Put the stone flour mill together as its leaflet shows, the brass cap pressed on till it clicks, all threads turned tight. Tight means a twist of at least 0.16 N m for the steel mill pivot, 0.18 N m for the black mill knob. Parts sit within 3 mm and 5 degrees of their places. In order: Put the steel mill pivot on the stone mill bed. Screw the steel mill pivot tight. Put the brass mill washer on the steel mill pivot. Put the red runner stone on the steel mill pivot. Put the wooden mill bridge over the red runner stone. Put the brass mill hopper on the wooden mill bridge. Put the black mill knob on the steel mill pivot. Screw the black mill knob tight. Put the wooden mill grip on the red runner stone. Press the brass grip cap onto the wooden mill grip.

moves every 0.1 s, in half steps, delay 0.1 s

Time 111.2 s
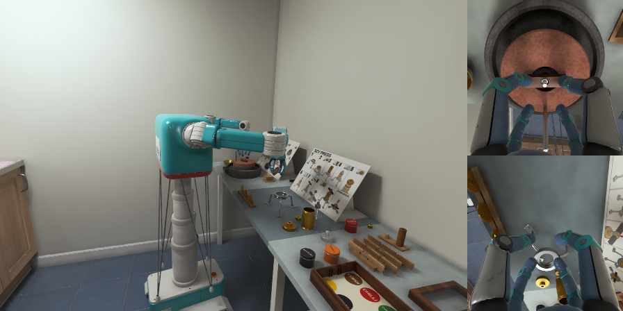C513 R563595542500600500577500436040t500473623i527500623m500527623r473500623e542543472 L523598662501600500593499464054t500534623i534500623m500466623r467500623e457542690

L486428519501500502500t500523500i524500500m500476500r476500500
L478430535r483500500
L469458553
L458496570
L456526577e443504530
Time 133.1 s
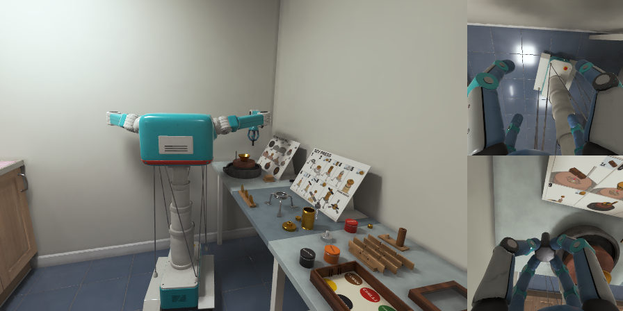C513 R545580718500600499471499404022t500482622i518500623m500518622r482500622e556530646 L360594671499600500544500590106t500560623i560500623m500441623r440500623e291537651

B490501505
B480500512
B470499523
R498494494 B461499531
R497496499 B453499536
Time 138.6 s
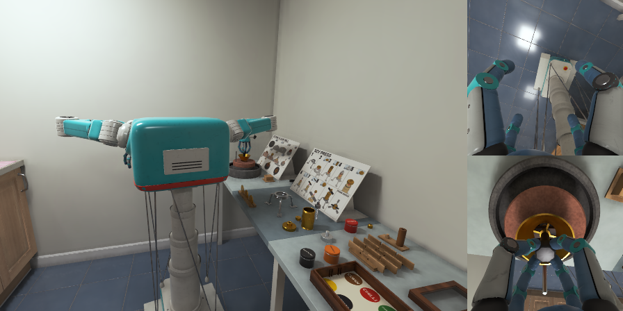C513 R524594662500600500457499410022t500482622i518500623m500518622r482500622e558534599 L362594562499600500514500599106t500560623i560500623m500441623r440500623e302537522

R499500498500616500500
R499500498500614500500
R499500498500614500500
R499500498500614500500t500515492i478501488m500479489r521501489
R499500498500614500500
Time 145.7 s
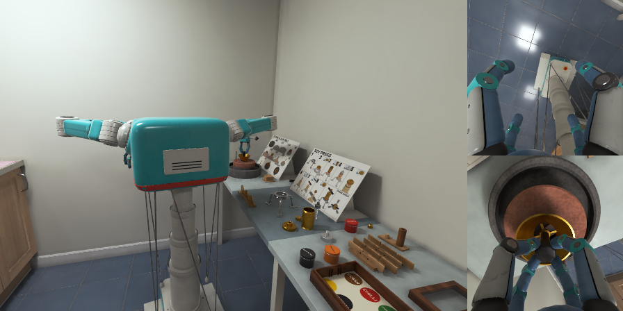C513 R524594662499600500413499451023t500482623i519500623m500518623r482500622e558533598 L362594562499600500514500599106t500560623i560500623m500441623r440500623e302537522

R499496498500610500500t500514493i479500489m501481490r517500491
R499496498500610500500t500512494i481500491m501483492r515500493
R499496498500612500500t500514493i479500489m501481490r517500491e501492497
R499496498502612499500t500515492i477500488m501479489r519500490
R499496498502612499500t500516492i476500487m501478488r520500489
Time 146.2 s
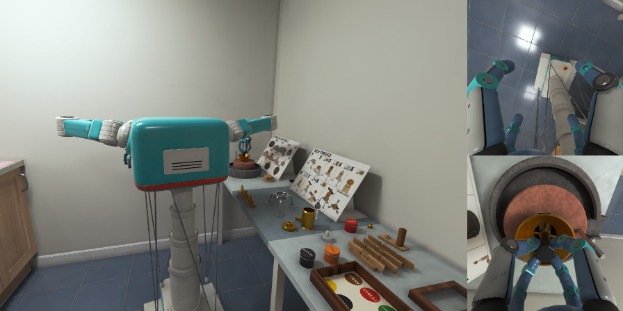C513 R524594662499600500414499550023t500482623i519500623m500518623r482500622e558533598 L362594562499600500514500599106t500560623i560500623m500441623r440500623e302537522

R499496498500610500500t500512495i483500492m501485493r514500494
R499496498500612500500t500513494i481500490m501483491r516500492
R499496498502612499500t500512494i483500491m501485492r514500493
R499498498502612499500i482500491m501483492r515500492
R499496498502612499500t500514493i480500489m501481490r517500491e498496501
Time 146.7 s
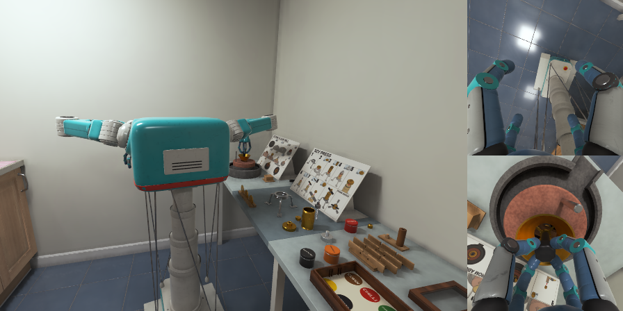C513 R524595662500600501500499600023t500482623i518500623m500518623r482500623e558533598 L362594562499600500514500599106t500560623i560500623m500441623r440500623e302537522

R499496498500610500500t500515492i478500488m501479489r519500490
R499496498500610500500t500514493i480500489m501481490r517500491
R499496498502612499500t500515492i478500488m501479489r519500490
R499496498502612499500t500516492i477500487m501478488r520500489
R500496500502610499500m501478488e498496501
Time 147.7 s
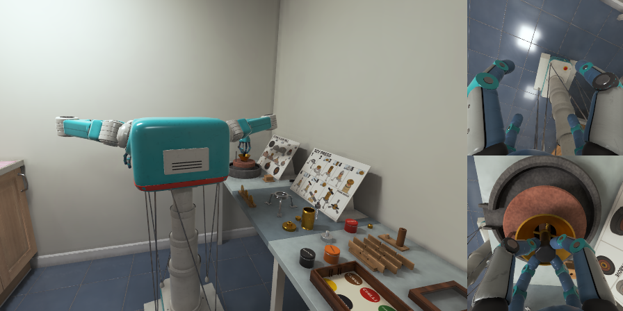C513 R524595662501600500588499453023t500482623i519500623m500519623r482500623e558532599 L362594562499600500514500599106t500560623i560500623m500441623r440500623e302537522

R501498497500540500500t500511494i483500491m502484492r514500493
Rm502484492
R500496500500502500500m502484492
Rm502484492
Rt500509496i486500494m501488494r510500495
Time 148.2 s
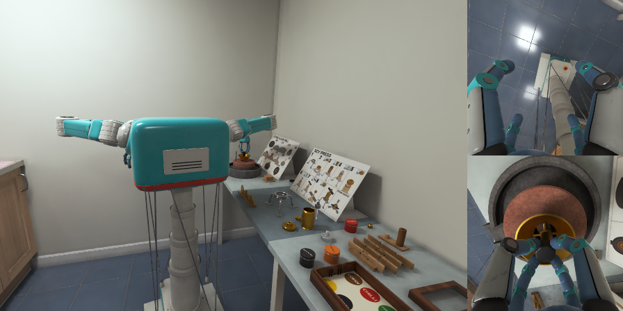C513 R524595662500600499574499432023t500482623i519500623m500518623r482500623e558532599 L362594562499600500514500599106t500560623i560500623m500441623r440500623e302537522

Rt500503499i495500499m500496499r504500499
R501496497500502500500t500499500i501500500m500501500r499500500
R501498497500504500500t500498500i502500500m500502500r498500500
R502498499500498500500t500497499i503500499m500503499r497500499e498494501
R502498499500472500500t500496500i504500500m500504500r496500500e498494501
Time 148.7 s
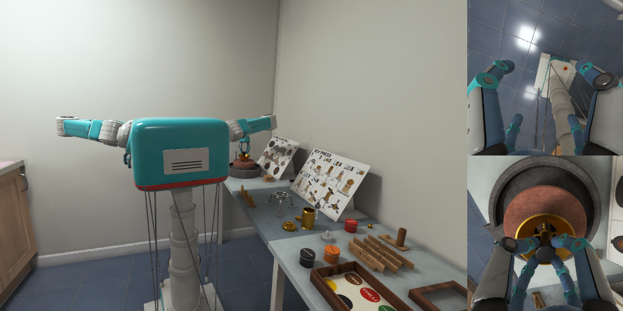C513 R524595662500600499573499432027t500480623i521500624m500521623r480500623e558532599 L362594562499600500514500599106t500560623i560500623m500441623r440500623e302537522

R501498497500442500500t500495500i505500500m500505500r495500500
R501498497500414500500
R502498499500398500500i502500500r497500500
R499498498498390501500
R499498498498390501500
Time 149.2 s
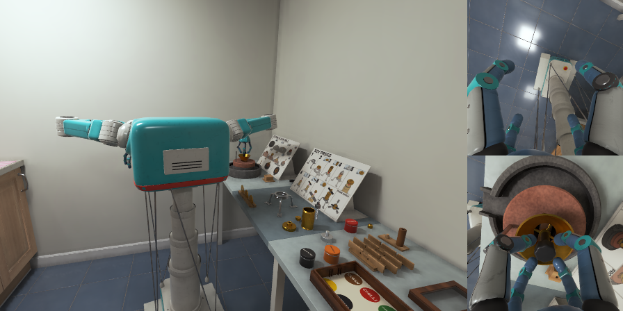C513 R524595662501600500600499494038t500475623i526500624m500526623r475500623e558532599 L362594562499600500514500599106t500560623i560500623m500441623r440500623e302537522

R502498499500388500500
R502496499500388500500
R502496499498390501500e498494501
R499498498498390501500
R500498500501390502500
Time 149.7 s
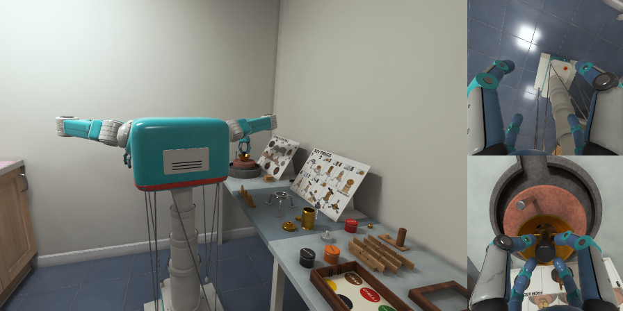C513 R524594662501600500555499584038t500474623i526500624m500526623r474500623e558532599 L362594562499600500514500599106t500560623i560500623m500441623r440500623e302537522

R501498497501390502500
R501496497498388501500
R501498497497388499500
R500498500500390500500
R500496500501390502500
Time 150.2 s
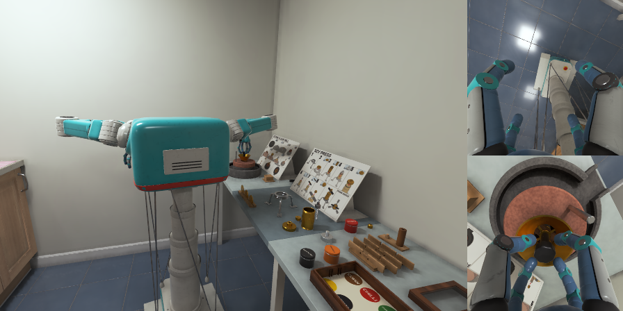C513 R524595662500600500456500590038t500474623i526500624m500526623r474500623e558533598 L362594562499600500514500599106t500560623i560500623m500441623r440500623e302537522

R502496499500388500500
R502498499500388500500e498496501
R502498499498388501500
R502496499498390501500
R499498498500390500500
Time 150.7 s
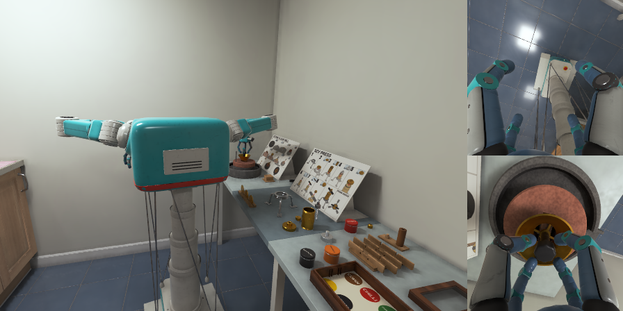C513 R524595662499600500400499507038t500474623i526500624m500526623r474500623e558533598 L362594562499600500514500599106t500560623i560500623m500441623r440500623e302537523

R499498498500388500500
R501498497500388500500
R502498499500390500500
R502496499498390501500
R502496499498392501500e498496501
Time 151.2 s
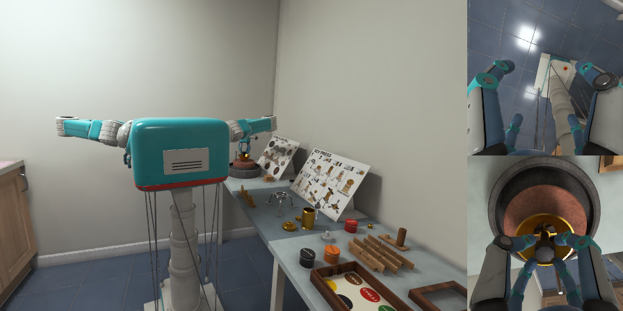C513 R524595662500600499443499418038t500474623i526500624m500526623r474500623e558534598 L362594562499600500514500599106t500560623i560500623m500441623r440500623e302537522

R500498500501406502500
R499498498501428502500t500504500i495500500m500496500r504500500
R501498497500462500500t500510500i494500500m500489500r510500500
Rm500492500
Rt500505500i494500500r505500500
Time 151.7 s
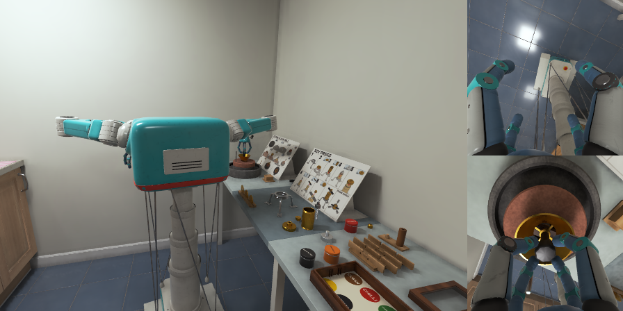C513 R524595662500600499504499400027t500480623i522500624m500520624r480500623e558534599 L362594562499600500514500599106t500560623i560500623m500441623r440500623e302537522

R501498497500508500500t500501499i498500499r501500499
R501498497500528500500t500507496i490500495m500488494r509500495
R501498497500552500500t500513493i482500491m500481490r518500491
R502498499500580500500t500513494i484500492m500483491r516500492
R502496499500602500500r515500493
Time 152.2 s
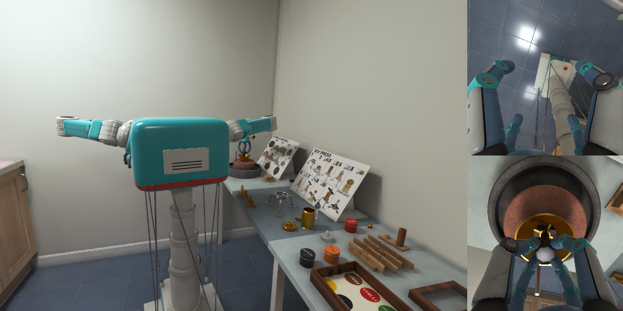C513 R524595662500600499475499403023t500481623i519500623m500518623r482500622e558534599 L362594562499600500514500599106t500560623i560500623m500441623r440500623e302537522

R501496497502608499500
R501496497502610499500
R501496497500610500500e498492501
R501496497500612500500
R501496497500612500500t500513494i484500492m500483491r516500492
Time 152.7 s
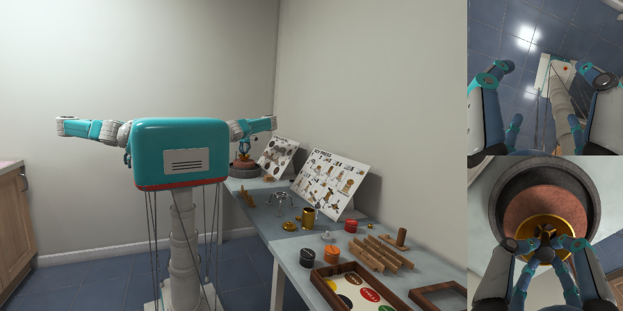C513 R524595662499600500405499470023t500482623i519500623m500518623r482500622e558533598 L362594562499600500514500599106t500560623i560500623m500441623r440500623e302537523

R501496497500610500500t500512494i485500493m500484492r515500493
R499496498500610500500
R499496498500612500500
R499496498502612499500
R499496498502610499500
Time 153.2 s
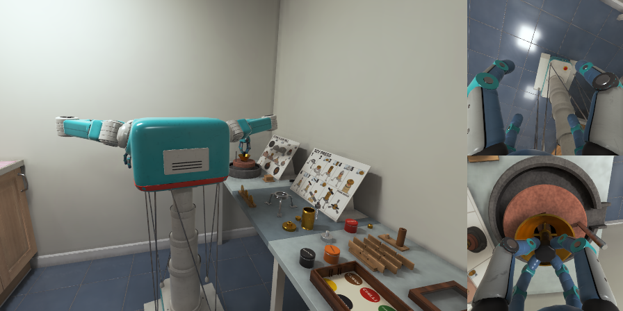C513 R524595662499600501426499567023t500482623i519500623m500518623r482500623e558533598 L362594562499600500514500599106t500560623i560500623m500441623r440500623e302537522

R499496498500612500500t500514494i483500492m500482491r517500492e498494501
R499496498500612500500t500515492i481500490m500479489r520500489
R499496498500610500500t500517492i479499489m500477488r522499488
R499496498502610499500t500512494i485499493m500484492r515499492
R499496498502612499500t500513493i483499492m499482491r517499491
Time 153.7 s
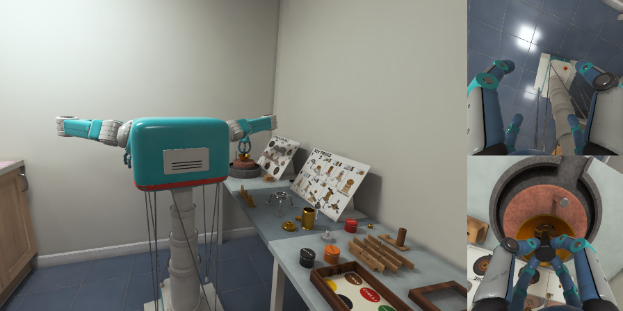C513 R524595662500600500520500598023t500482623i519500623m500518623r482500623e558532598 L362594562499600500514500599106t500560623i560500623m500441623r440500623e302537522

R499496498500612500500t500512494i485499493m499484492r515499492
R499496498500610500500m499482492r516499492
R499496498502610499500t500514493i482499491m499480490r519499490e498496501
R499496498502610499500t500516492i480499490m499478488r521499489
R499496498502610499500t500516491i479499489m499477487r522499488
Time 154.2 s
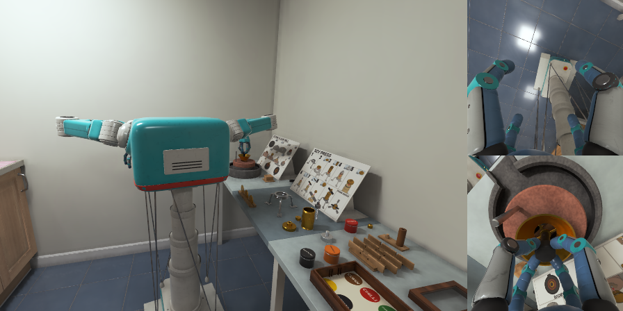C513 R524595662501600500595499532023t500482623i519500623m500518623r482500623e558532599 L362594562499600500514500599106t500560623i560500623m500441623r440500623e302537523

R500496500500612500500t500515493i481499491m499479489r519499490
R500496500500610500500t500512495i485499493m499483492r515499493
R500496500502594499500i485499493m499483492r515499493e497490502
R499498498502572499500t500513493i483499491m499481490r517499491
R501498497500540500500t500512494i485499493m499483491r515499492
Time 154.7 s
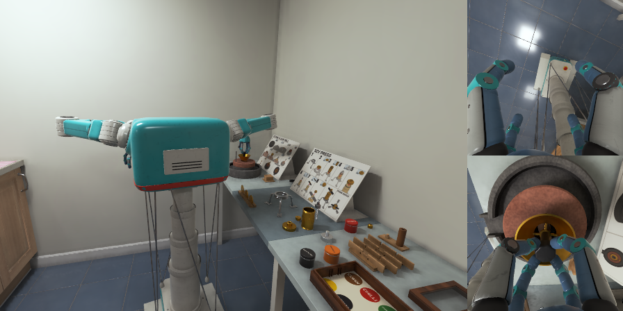C513 R524595662501600499581499441023t500482623i519500623m500518623r482500623e557532599 L362594562499600500514500599106t500560623i560500623m500441623r440500623e302537522

Rt500513493i483499492m499481490r517499491
R500496500500502500500t500512494i485499493m499483492r515499493
Ri485499493m499483492r515499493
Rt500509496i489499495m499487494r512499495
Rt500503498i496500498m500495498r504500498
R501496497500502500500t500499500i501500500m500501500r499500500
Rt500498500i502500500m500502500r498500500
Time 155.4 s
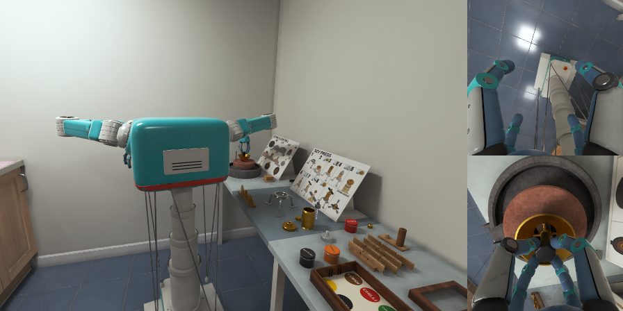C513 R524595662500600499574499432025t500481623i520500623m500519623r482500623e557531599 L362594562499600500514500599106t500560623i560500623m500441623r440500623e302537522

R499498498500498500500t500497500i503500500m500503500r497500500
R499498498500472500500t500496500i504500500m500504500r496500500
R502498499500442500500t500495500i505500500m500505500r495500500
R502498499500414500500i503500500
R502498499500398500500r497500500
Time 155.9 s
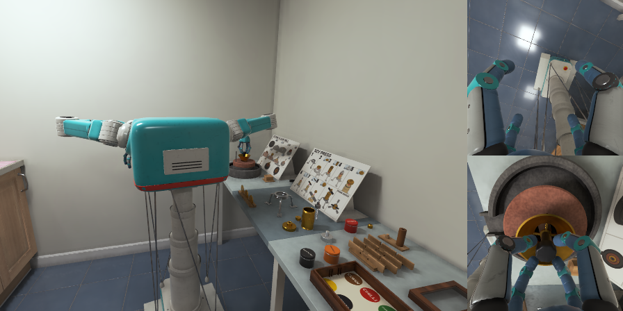C513 R524595662501600500590499456035t500475623i525500623m500524624r477500623e557531599 L362594562499600500514500599106t500560623i560500623m500441623r440500623e302537522

R501498497498392501500
R501498497498390501500
R502498499500388500500
R502496499500388500500
R499496498498390501500
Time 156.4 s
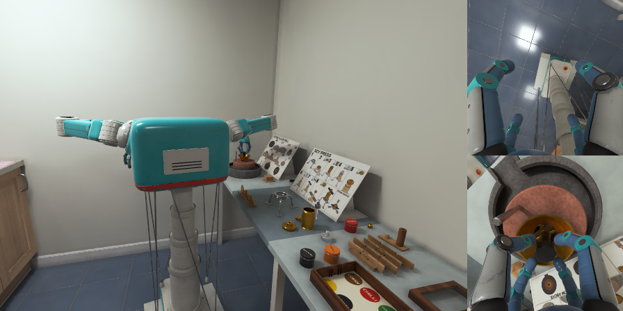C513 R524595662501600500584499554038t500474623i526500623m500526624r474500623e558532599 L362594562499600500514500599106t500560623i560500623m500441623r440500623e302537522

R499498498498390501500e498494501
R502498499499390503500
R502496499501388502500
R501498497500388500500
R501498497500388500500
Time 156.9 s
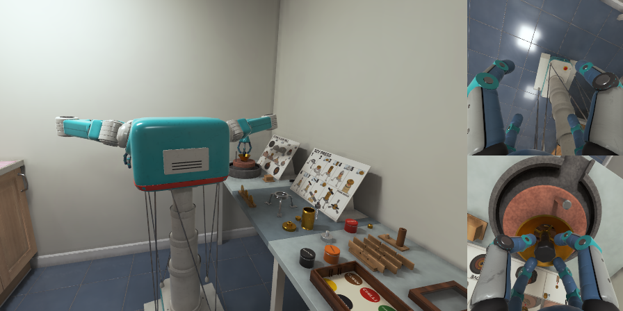C513 R524595662500600501495499600038t500474623i526500623m500526624r474500623e558532598 L362594562499600500514500599106t500560623i560500623m500441623r440500623e302537522

R500498500498390501500
R500496500498390501500
R499496498500390500500
R502498499500388500500
R502498499500388500500
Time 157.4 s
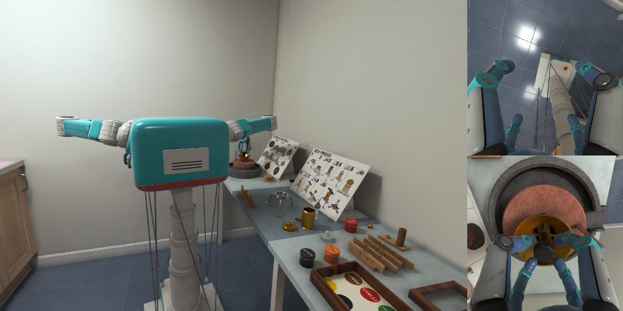C513 R524595662499600500411499546038t500474623i526500623m500526624r474500623e558533598 L362594562499600500514500599106t500560623i560500623m500441623r440500623e302537522

R502498499500390500500e498496501
R501498497500390500500
R499496498498390501500
R500496500498388501500
R502498499500390500500
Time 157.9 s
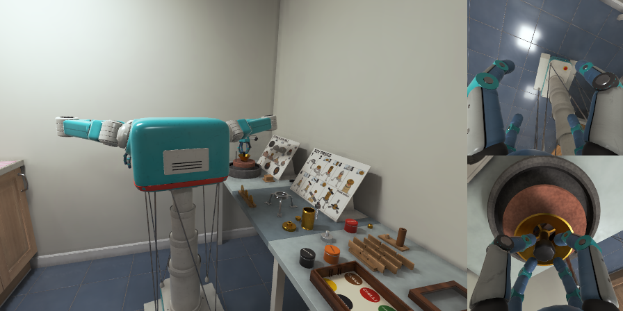C513 R524595662499600499415499447038t500474623i526500623m500526624r474500623e558533598 L362594562499600500514500599106t500560623i560500623m500441623r440500623e302537523

R502498499501390502500
R501496497498392501500
R501496497500408500500
R500498500500430500500t500504500i496500500m500495500r504500500
R502498499500460500500t500510500i490500500m500494500r510500500
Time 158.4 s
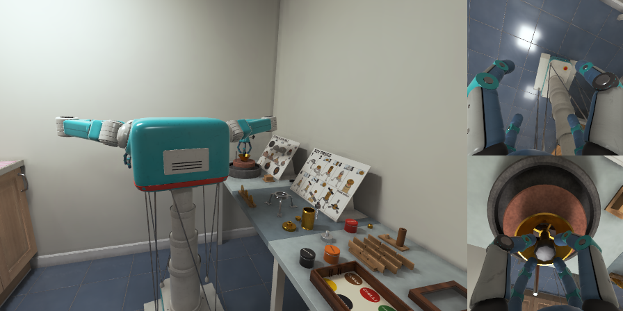C513 R524595662500600499493499400038t500474623i526500623m500526624r474500623e558535599 L362594562499600500514500599106t500560623i560500623m500441623r440500623e302537522

Rt500505500i495500500m500494500r507500500
R501498497500500500500t500505500i494500500m500494500r505500500
R499498498500508500500t500502499i497500499m500497499r502500499e498494501
R499498498500528500500t500508496i488500495m500490495r510500495e501492497
R501498497500552500500t500514493i480500490m500482491r518500491
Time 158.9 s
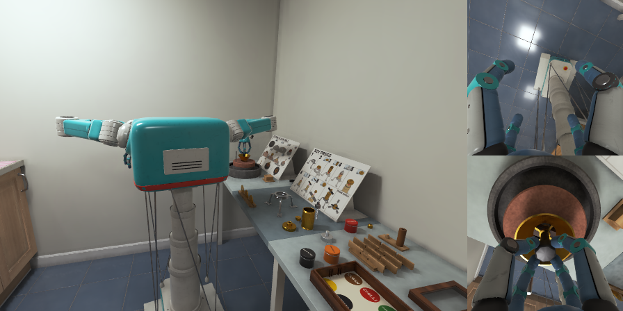C513 R524595662500600499499499400026t500480624i520500624m500519624r481500623e558534599 L362594562499600500514500599106t500560623i560500623m500441623r440500623e302537522

R501498497500580500500t500513494i482500491m500485492r516500492
R501496497500602500500i482500491m500485492r516500492
R501496497502610499500t500514493i480500489m500483491r518500491
R501496497502610499500t500516492i478500488m500481490r520500489
R501496497500610500500i477500487m500480489r521500488
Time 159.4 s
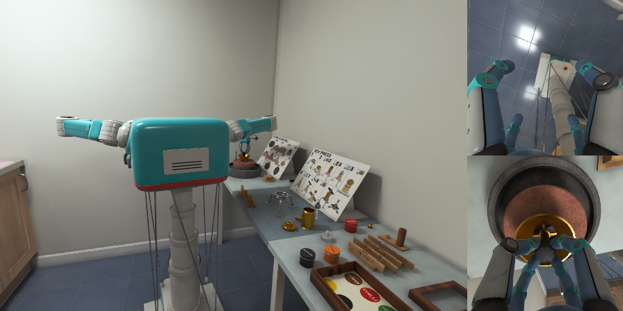C513 R524595662500600500425500434023t500481623i519500623m500518623r482500623e558534598 L362594562499600500514500599106t500560623i560500623m500441623r440500623e302537523

R501496497500612500500
R501496497502612499500e500494500
R501496497502610499500
R499496498500612500500
R499496498500612500500
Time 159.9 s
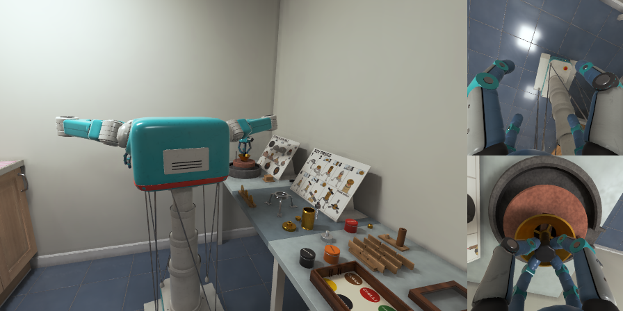C513 R524595662500600500405499531023t500482623i518500623m500518623r482500622e558533598 L362594562499600500514500599106t500560623i560500623m500441623r440500623e302537522

R498496497502612499500
R498496497502610499500e498492501
R499496498500610500500
R499496498500612500500
R498496497502612499500
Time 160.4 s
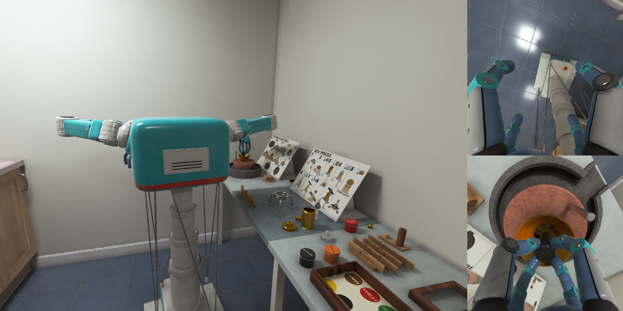C513 R524595662500600500479500598023t500482623i518500623m500518623r482500622e558533598 L362594562499600500514500599106t500560623i560500623m500441623r440500623e302537522

R498496497502612499500
R499496498502612499500
R499496498500610500500
R499496498502610499500e497492502
R499496498502612499500
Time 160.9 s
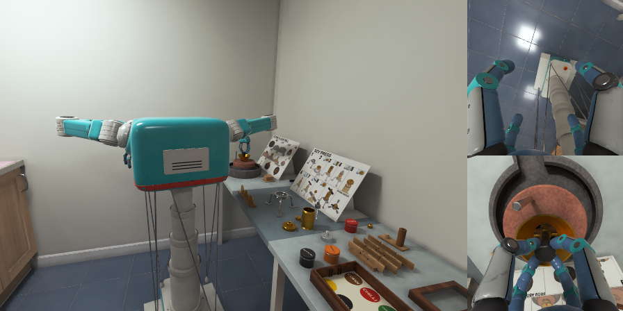C513 R524595662501600500574500568023t500482623i518500623m500518623r482500622e558533599 L362594562499600500514500599106t500560623i560500623m500441623r440500623e302537522

R499496498502612499500
R499496498500612500500
R499496498500610500500
R499496498502608499500
R499496498502594499500
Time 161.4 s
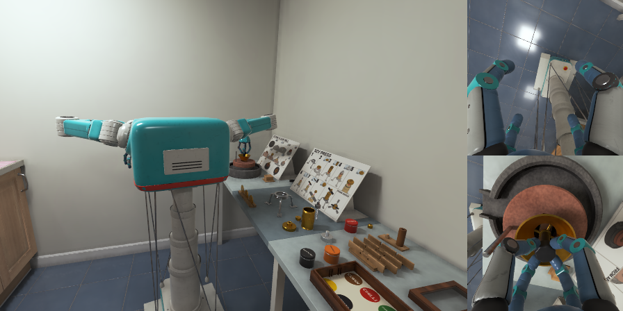C513 R524595662501600499596499471023t500482623i518500623m500518623r482500622e557532599 L362594562499600500514500599106t500560623i560500623m500441623r440500623e302537522

R499496498502572499500
R499496498500540500500
hold
hold
R499496498500500500500t500512494i482499491m500485492r516499492
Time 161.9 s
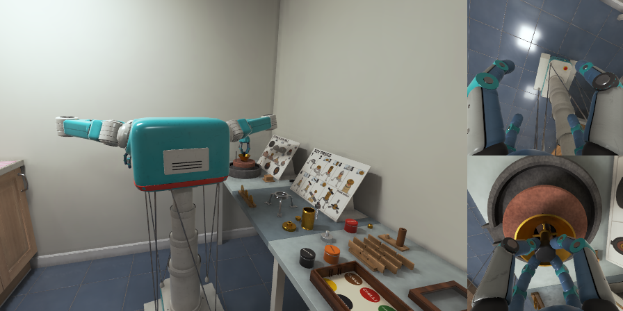C513 R524595662500600499574499433023t500482623i518500623m500518623r482500622e558532599 L362594562499600500514500599106t500560623i560500623m500441623r440500623e302537522

R499496498500502500500t500504498i494500498m500495498r506500498
Rt500499500i501500500m500501500r499500500
R499496498500498500500t500498500i502500500m500502500r498500500
R499498498500472500500t500497500i503500500m500503500r497500500
R502498499500442500500t500496500i503500500m500503500r496500500
R502498499500414500500t500495500i505500499m500505500r495500500
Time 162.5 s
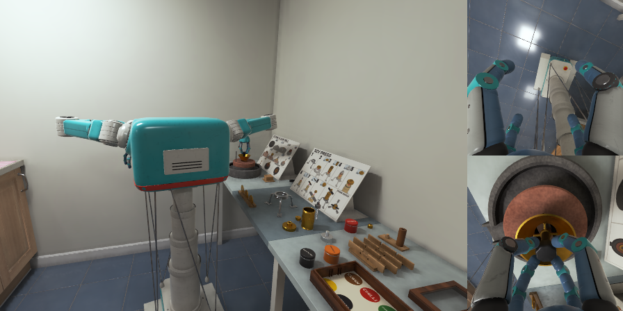C513 R524595662500600499579499438028t500479623i522500624m500521623r480500623e557532599 L362594562499600500514500599106t500560623i560500623m500441623r440500623e302537522

R502498499500398500500i503500499m500504500e500498500
R501498497498392501500i502500500r497500500
R502496499498388501500m500501500
R502498499498388501500
R502498499501390502500
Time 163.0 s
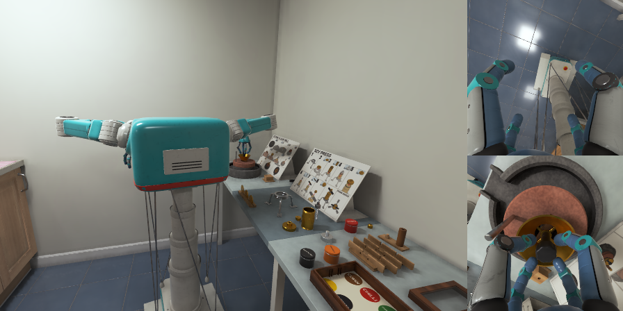C513 R524595662501600500597499526038t500475623i526500623m500526623r475500623e558532599 L362594562499600500514500599106t500560623i560500623m500441623r440500623e302537522

R501498497501388502500e502498499
R501496497500388500500
R500496500500388500500
R502498499498388501500
R502498499498390501500
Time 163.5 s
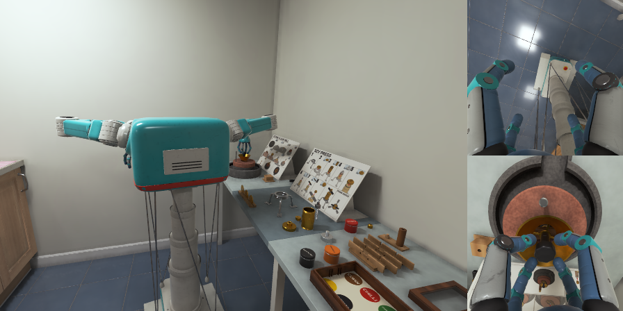C513 R524595662500600501526499596038t500475623i526500623m500526623r475500623e558533598 L362594562499600500514500599106t500560623i560500623m500441623r440500623e302537522

R501496497500390500500e500496500
R501498497500390500500
R500496500500390500500
R500498500498388501500
R502498499498388501500
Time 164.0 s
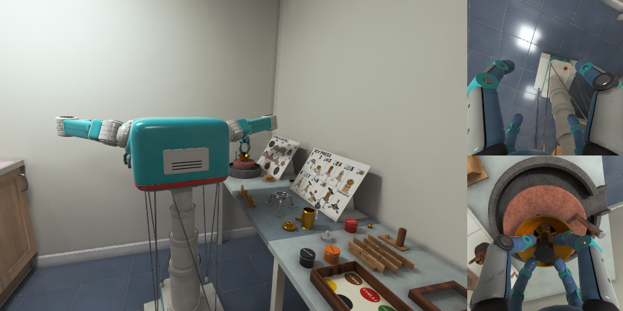C513 R524595662500600501430499572038t500475623i526500623m500526623r475500623e558533598 L362594562499600500514500599106t500560623i560500623m500441623r440500623e302537522

R501498497500388500500
R501496497500388500500
R500496500500390500500e498498501
R500498500498390501500
R502498499498388501500
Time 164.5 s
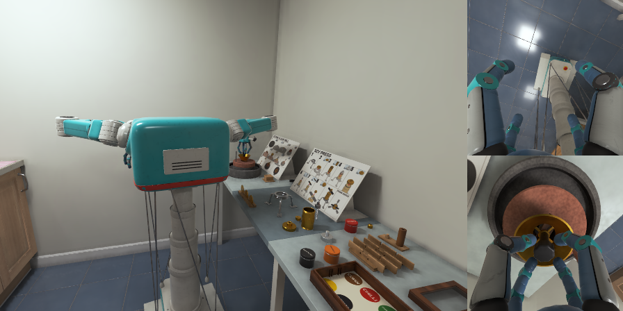C513 R524595662500600500403500476038t500475623i526500623m500526623r475500623e558534598 L362594562499600500514500599106t500560623i560500623m500441623r440500623e302537522

R501498497501388502500
R501496497501390502500
R502496499500394500500
R500498500500406500500e498498501
R500498500500428500500t500504500i496500500m500496500r504500500
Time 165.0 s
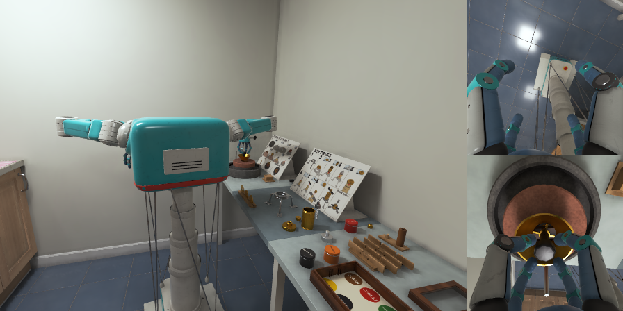C513 R524595662500600499471499404038t500475623i526500623m500526623r475500623e558535598 L362594562499600500514500599106t500560623i560500623m500441623r440500623e302537522

R501496497500460500500t500509500i491500500m500492500r508500500
R501498497t500505499i493500498m500493498r506500498
R502498499500502500500t500502500i497500500m500497500r502500500
R500498500500508500500m500496501r504500501
R499498498500530500500t500505498i493500497m500494498r505500498
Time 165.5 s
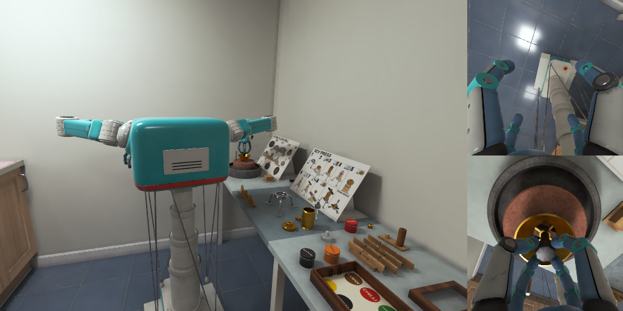C513 R524595662500600499504499400027t500480623i520500623m500520623r480500622e558534599 L362594562499600500514500599106t500560623i560500623m500441623r440500623e302537522

R501498497500556500500t500511495i484500492m500485493r514500493
R502498499500584500500t500514493i479500489m500481489r517500490
R502496499500604500500t500511495i484500493m500486493r513500494
R501496497502612499500
R501496497502616499500e502492496
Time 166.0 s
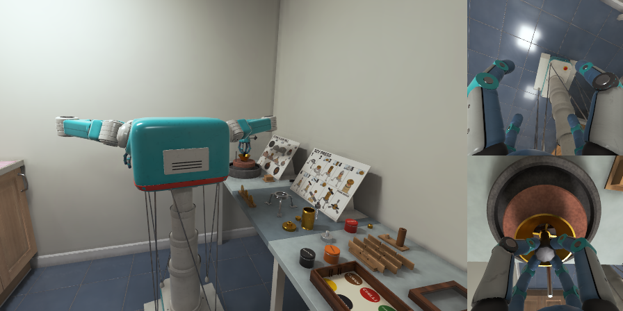C513 R524595662499600499446499416023t500481623i519500622m500518623r482500622e558534599 L362594562499600500514500599106t500560623i560500623m500441623r440500623e302537522

R501496497500616500500
R501496497500614500500
R501496497502616499500t500512494i483500491m500484491r515500492
R501496497502616499500t500511495i484500492m500485492r514500493
R501496497500616500500t500513494i482500491m500483491r516500492
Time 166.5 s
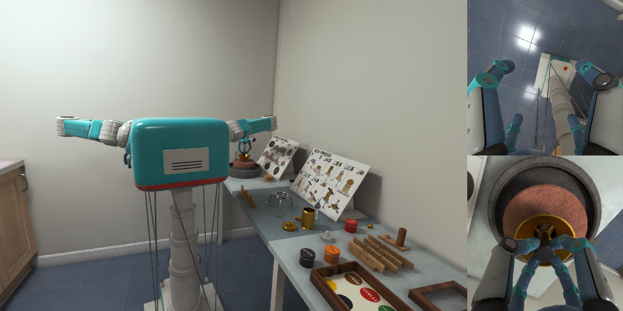C513 R524595662499600500400499508023t500481623i519500623m500518623r482500622e558533598 L362594562499600500514500599106t500560623i560500623m500441623r440500623e302537522

R501496497500618500500t500514493i480500489m500481489r518500490e498494501
R498496497500618500500t500515492i479500488m500480488r520500489
R498496497502616499500
R498496497500616500500t500513494i481499491m500482490r517499491
R498496497500616500500t500515492i479499489m500480488r519499489
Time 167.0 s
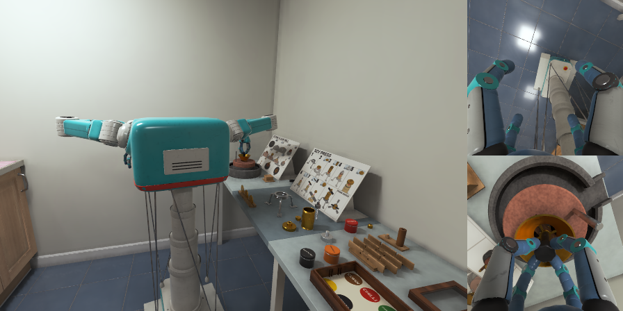C513 R524595662500600501461499592023t500482622i518500622m500518622r482500622e558533598 L362594562499600500514500599106t500560623i560500623m500441623r440500623e302537523

R498496497500614500500t500515493
R498496497502616499500i479499489e498494501
R499496498502618499500i479499489
R499496498502616499500
R499496498500616500500t500512494i482499491m500483491r516499492
